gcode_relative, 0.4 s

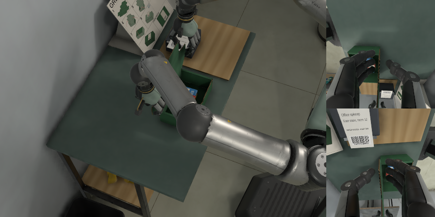R 673 -135 970, -3 13 -99, -99 -12 1, 23, tips 0 -22 145, 23 20 146, 0 19 147, -23 19 147. L 648 150 973, -1 -13 -99, 100 6 -2, 24, tips 0 21 145, 23 -21 146, 0 -21 146, -23 -19 146. Base. Camera 140 826 2371, 29 -42 -86, -87 -49 -5

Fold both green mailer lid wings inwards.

T1 G91 G1 X0.0 Y0.0 Z0.0 A0.0 B0.0 C0.0 S10.5
T1 M100 (thumb) 0.0 4.2 0.0
T1 M100 (index) 0.0 -5.5 0.0
T1 M100 (middle) 0.0 -5.5 0.0
T1 M100 (ring) 0.0 -5.5 0.0
T2 G91 G1 X0.0 Y0.0 Z0.0 A0.0 B0.0 C0.0 S11.4
T2 M100 (thumb) 0.0 -5.2 0.0
T2 M100 (index) 0.0 4.4 0.0
T2 M100 (middle) 0.0 4.4 0.0
T2 M100 (ring) 0.0 5.5 0.0
